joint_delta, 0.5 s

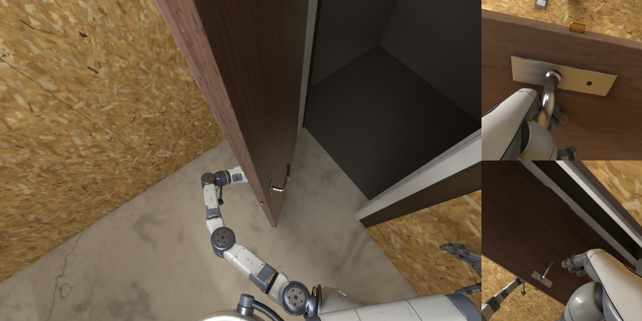R joints -14 30 61 123 131 -96 46, 240 -236 1155, -19 98 -5, 98 18 -4, 96, tips 15 -12 123, 21 106 124, 4 106 125, -13 107 122, -28 104 102. L joints 77 71 -99 44 -5 80 31, 486 418 989, 68 -28 -68, 4 94 -34, 38, tips 15 -21 124, 21 -72 126, 3 -75 125, -12 -73 122, -28 -75 109. Torso joints 596. Camera 170 227 2007, 32 24 -92, 23 -96 -17

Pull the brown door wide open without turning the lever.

Rt500500500i500500500r500500500 L605658541659384508588515t500509500i500491500m501494500r500491500l500491500
